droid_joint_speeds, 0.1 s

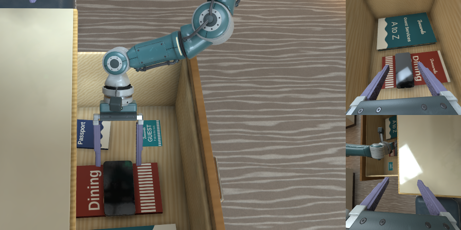R joints 72 36 -61 109 -93 88 33, 340 -45 367, 7 42 -91, 59 -75 -30, 80. L joints 46 26 -80 70 -164 73 105, 434 248 111, 43 42 -80, 70 -71 0, 80. Torso joints 567. Camera 986 738 1208, -53 -34 -78, -63 77 9

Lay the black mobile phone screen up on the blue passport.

[-0.05, 0.00, -0.03, 0.01, -0.05, -0.04, -0.01, 0.00, -0.02, -0.03, 0.00, -0.11, -0.02, -0.08, -0.01, 0.00, 0.000]
